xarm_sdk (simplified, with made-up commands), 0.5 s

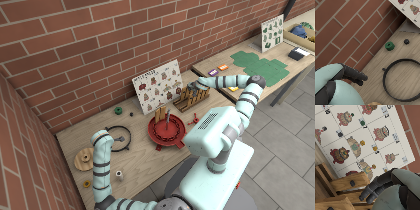R 448 -519 186, -7 -29 -96, 98 -22 0, 25, tips 13 21 105, 17 58 105, 4 58 105. L 528 168 270, -3 -4 -100, -94 34 1, 81, tips 13 10 103, 18 -89 104, 3 -90 105. Base. Camera 63 346 1092, 41 -50 -76, -75 -66 3
right.set_servo_cartesian([447.8, -518.6, 186.4, -179.9, 17.2, 77.2])
right.set_gripper_position(262)
right.move_thumb(12.7, 20.6, 105.0)
right.move_index(17.5, 57.8, 104.9)
right.move_middle(3.5, 58.4, 105.3)
left.set_servo_cartesian([527.6, 167.7, 270.2, 179.3, -2.7, -109.7])
left.set_gripper_position(850)
left.move_thumb(12.7, 10.3, 103.3)
left.move_index(17.8, -89.0, 104.3)
left.move_middle(3.5, -89.5, 105.2)
base.move(0.0, 0.0, 0.0)

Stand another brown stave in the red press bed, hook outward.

right.set_servo_cartesian([448.4, -518.1, 141.9, -180.0, 17.2, 77.3])
right.set_gripper_position(157)
right.move_thumb(12.8, 27.4, 104.1)
right.move_index(17.5, 53.9, 105.0)
right.move_middle(3.6, 52.3, 105.3)
left.set_servo_cartesian([527.5, 167.6, 270.3, 179.3, -2.7, -109.7])
base.move(0.0, -0.1, 0.0)
